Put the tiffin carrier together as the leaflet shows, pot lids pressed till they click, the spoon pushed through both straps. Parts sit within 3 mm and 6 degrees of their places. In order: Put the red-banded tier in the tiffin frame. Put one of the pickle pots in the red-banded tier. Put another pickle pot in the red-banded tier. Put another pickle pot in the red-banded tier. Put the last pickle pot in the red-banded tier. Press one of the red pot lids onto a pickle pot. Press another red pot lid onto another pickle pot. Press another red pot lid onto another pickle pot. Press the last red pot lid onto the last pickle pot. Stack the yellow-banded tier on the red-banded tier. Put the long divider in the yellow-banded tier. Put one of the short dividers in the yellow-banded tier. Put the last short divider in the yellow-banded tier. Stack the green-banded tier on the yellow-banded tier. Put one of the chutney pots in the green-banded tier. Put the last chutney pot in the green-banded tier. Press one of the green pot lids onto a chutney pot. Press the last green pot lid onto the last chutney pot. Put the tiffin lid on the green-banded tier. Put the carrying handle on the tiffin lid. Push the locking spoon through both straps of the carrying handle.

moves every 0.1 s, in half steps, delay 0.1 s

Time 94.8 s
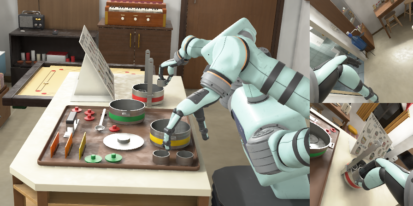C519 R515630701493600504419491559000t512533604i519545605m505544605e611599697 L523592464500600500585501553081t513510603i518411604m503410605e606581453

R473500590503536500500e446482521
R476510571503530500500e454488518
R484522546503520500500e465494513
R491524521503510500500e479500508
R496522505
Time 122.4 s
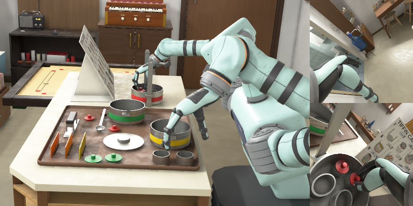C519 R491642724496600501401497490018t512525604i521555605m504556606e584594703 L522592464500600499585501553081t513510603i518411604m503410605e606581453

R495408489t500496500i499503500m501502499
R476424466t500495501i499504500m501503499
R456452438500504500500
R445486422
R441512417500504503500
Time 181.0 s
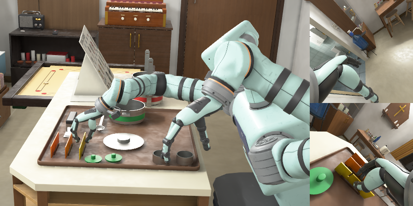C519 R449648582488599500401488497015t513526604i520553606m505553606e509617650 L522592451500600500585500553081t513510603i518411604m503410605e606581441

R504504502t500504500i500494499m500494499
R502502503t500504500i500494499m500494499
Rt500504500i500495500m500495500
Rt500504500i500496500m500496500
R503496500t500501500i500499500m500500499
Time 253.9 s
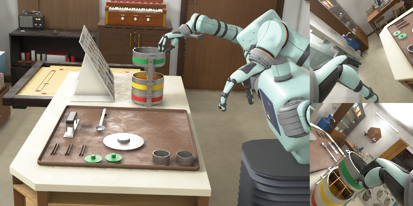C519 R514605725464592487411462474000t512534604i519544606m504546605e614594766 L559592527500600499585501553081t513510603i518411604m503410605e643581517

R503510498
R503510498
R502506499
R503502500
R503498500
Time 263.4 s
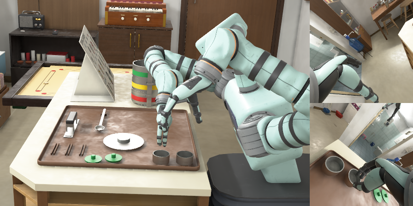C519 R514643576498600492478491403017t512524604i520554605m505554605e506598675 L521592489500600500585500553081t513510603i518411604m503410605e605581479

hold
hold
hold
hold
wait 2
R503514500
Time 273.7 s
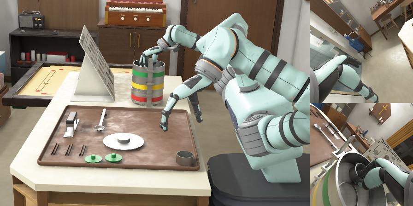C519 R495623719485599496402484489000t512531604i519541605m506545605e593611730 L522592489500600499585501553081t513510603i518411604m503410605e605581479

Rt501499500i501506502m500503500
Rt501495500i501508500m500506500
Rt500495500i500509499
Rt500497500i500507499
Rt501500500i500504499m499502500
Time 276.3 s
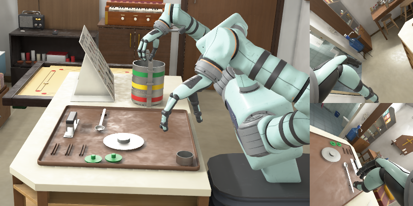C519 R497597664489599492423487438016t512525604i520553605m505553605e567593727 L522592489500600499585501553081t513510603i518411604m503410605e605581479

R501504394500468500500e445464477
R507512395498468501500
R516520401498468501500
R523532403500468500500
R528540407500468500500
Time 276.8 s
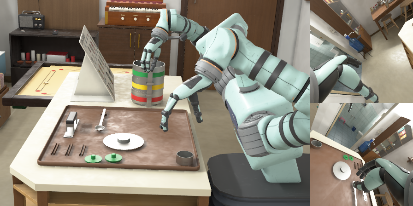C519 R500601635492599491444488418016t512525604i520553605m505553605e552584720 L522592489500600499585501553081t513510603i518411604m503410605e605581479

R533544411499468498500
R535546414499468498500e450484467
R535548414500470500500
R535546414498470501500
R535548414498468501500
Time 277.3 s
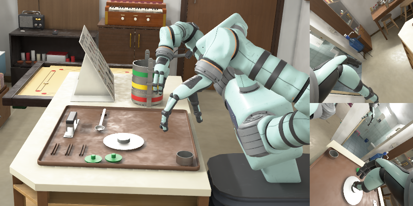C519 R511614612495599491471490405016t512525604i520553605m505553605e539579710 L522592489500600499585501553081t513510603i518411604m503410605e605581479

R535548414499468498500
R535548414499468498500
R535548414500470500500
R537548413500470500500e435506414
R537546413498468501500e440512408
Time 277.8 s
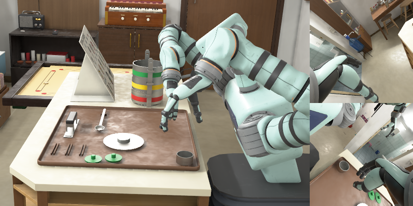C519 R522628588499600491499491400016t512525604i520553605m505553605e521578691 L521592489500600499585501553081t513510603i518411604m503410605e605581479

R533546415498470501500
R532542424499472498500
R529538433499476498500
R522528451498482501500
R514518468498488501500
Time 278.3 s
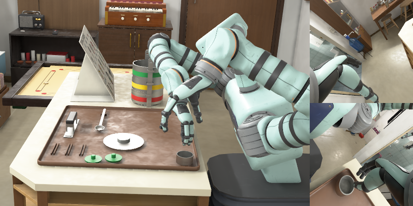C519 R531640568502600492525492403016t512525604i520553605m505553605e509584665 L521592489500600500585500553081t513510603i518411604m503410605e605581479

R509508481498494501500
R504504492498496501500
R502502496
R503500498
R503498498
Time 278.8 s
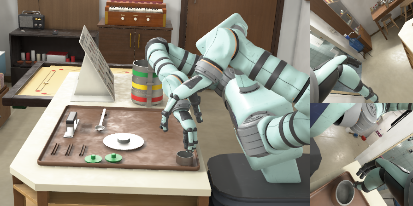C519 R533642564502600492530492405016t512525604i520553605m505553605e507587659 L522592489500600500585501553081t513510603i518411604m503410605e605581479

R503498500
hold
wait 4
R502498503
hold
hold
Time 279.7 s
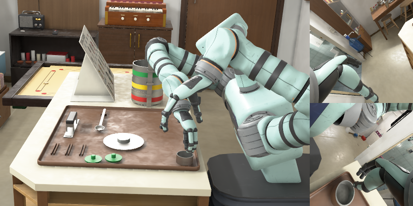C519 R533642564502600492530491405016t512525604i520553605m505553605e507587659 L522592489500600500585500553081t513510603i518411604m503410605e605581479

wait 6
R505516504499498498500
R505532504
R504538502
R504534502t500503500i500498500m500498500e494516492
R504524502t500505500i500496500m500496500e497508495
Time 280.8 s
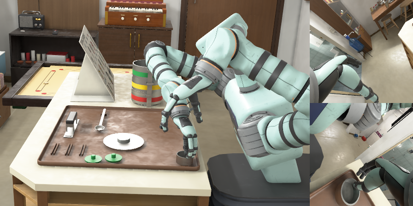C519 R534648564503600491531491405016t512525604i520553605m505553605e505590658 L521592489500600500585500553081t513510603i518411604m503410605e605581479

R504514502t500505500m500496500
R501508502t500505500i500496500m500496500
R501502502t500505500i500496500m500496500
Rt500505500i500496500m500496500
Rt500505500i500496500m500495500
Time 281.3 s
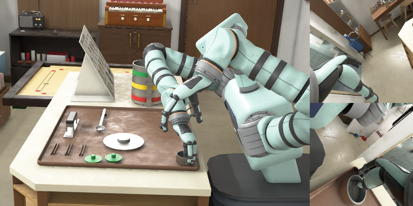C519 R534653564503600491531491405005t513531605i520548605m505548605e505591657 L521592489500600500585500553081t513510603i518411604m503410605e605581479

Rt500505500i500495500m500495500
Rt500501499i500498500m500500499
Rt501508497i499498499m500497498
Rt502515493i498495497m499494496
Rt502519491i498493496m499492496
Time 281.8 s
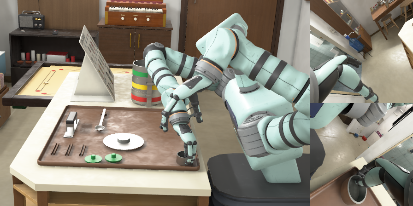C519 R534653564503600491531491405000t513534605i520545606m505546605e505591657 L522592489500600500585501553081t513510603i518411604m503410605e605581479

Rt502517492
R502492503t502516493i498491496m500492496
R502472506
R499450516500504500500
R489442547500512500500
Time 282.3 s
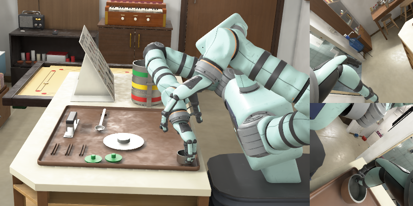C519 R534651565503600491531491405000t513537604i519545605m506545605e505590658 L521592489500600500585500553081t513510603i518411604m503410605e605581479

R481442577500518500500
R478446591500522500500
R475446593502524499500
R475448593502524499500e559482595
R477448592502522499500
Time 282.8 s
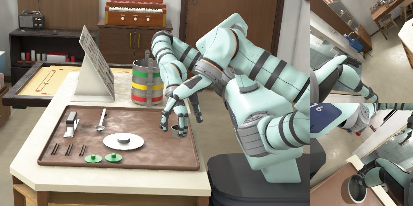C519 R527636583501600490514490401000t513536604i519545605m506545605e513583682 L522592489500600500585501553081t513510603i518411604m503410605e605581479

R479450588503522500500
R479454581503520500500
R486470554502512499500
R496484525502506499500
R498492511
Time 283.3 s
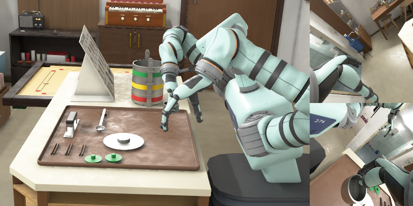C519 R520624604500600491496491401000t513536604i519545605m506545605e528582703 L522592489500600500585501553081t513510603i518411604m503410605e605581479

R499494506
R502494506500502500500i499492497m498491495
R500494507
R500494507
R500496507500502500500
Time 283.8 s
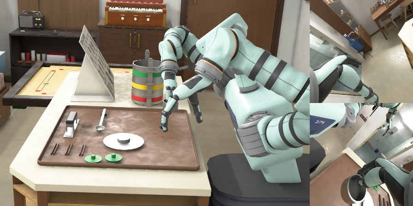C519 R519623606500600491494491401000t513536604i520545605m504545604e530582705 L522592489500600500585501553081t513510603i518411604m503410605e605581479

R500496507t501516493m501492496
R502494506
R502494506
R500494507500502500500
R500494507
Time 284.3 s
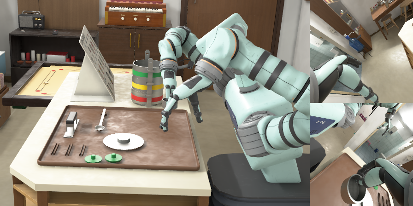C519 R518622608500600491493491401000t513536604i520544605m506545604e531582706 L522592489500600500585501553081t513510603i518411604m503410605e605581479

R500494507500502500500
R500494507
R502494506
R502494506501502502500
R499494506
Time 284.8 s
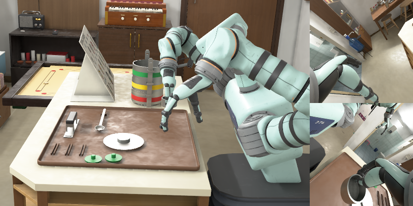C519 R518622609500600491492491401000t513536604i520544605m507545604e532583708 L522592489500600500585501553081t513510603i518411604m503410605e605581479

R499494506500502500500
R500494507
R500494507
R500492507500502500500
R502492506
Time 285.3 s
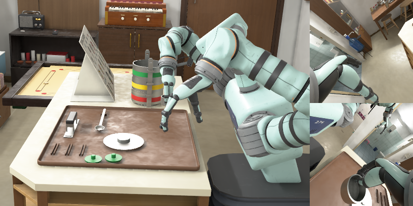C519 R517621611499600491490491401000t513536604i520544605m507545604e534583709 L522592489500600500585501553081t513510603i518411604m503410605e605581479

R502494506
R500494507500502500500
R500494507
R500494507
R500494507
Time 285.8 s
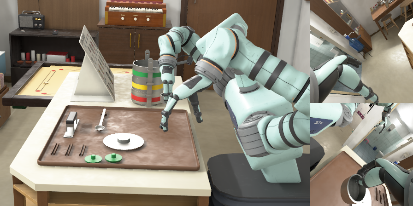C519 R517620612499600491488491401000t513536604i520544605m507545604e535583710 L522592489500600500585501553081t513510603i518411604m503410605e605581479

R502494506500502500500
R502494506
R500494507500502500500
hold
R501496504
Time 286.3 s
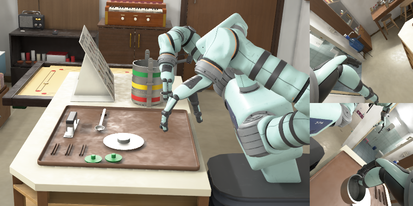C519 R516619614499600491487491401000t513536604i520544605m507545604e536583711 L522592489500600500585501553081t513510603i518411604m503410605e605581479

hold
hold
hold
R498490514500504503500
R493482529500508503500t502516493i498493497m498491495
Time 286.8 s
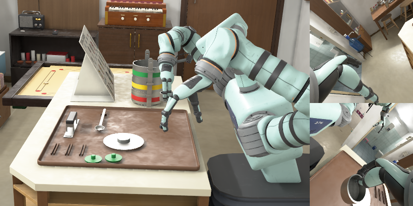C519 R516619615499600491486491401000t513536604i520544605m507545604e536583711 L522592489500600500585500553081t513510603i518411604m503410605e605581479

R494478536498508501500
R494478536500508500500
R491474543500512500500
R488468552500514500500
R486462571500518500500
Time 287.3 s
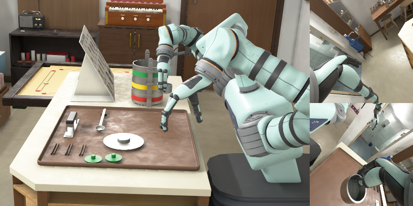C519 R512613625497600491477490403000t513536604i520545605m506544604e544585717 L521592489500600500585500553081t513510603i518411604m503410605e605581479

R487458585502522499500
R492460589502526499500
R498468584500530500500
R503478571500534500500
R510486559502536499500
